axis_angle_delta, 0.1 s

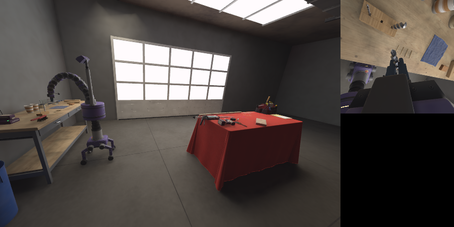R 583 -75 202, 24 -27 -93, 54 -76 36, 11. Base. Camera -593 2278 624, -34 -90 -28, -94 34 5

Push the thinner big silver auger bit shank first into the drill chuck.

position: -1.5 -1.6 0.6; rotation: -0.42 0.69 0.59 16.4; gripper: 0.0
base: 0.0 0.0 0.0
